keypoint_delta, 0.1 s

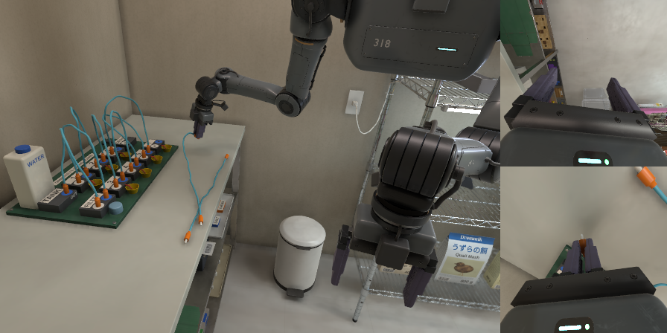R -183 498 1172, -21 96 20, 58 28 -77, 12. L 206 364 321, 0 100 0, 95 0 -32, 94. Base. Camera 590, 3 48 88, 100 -6 0

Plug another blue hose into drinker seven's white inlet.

R477492498466494469444486482 L500500500 B500500500
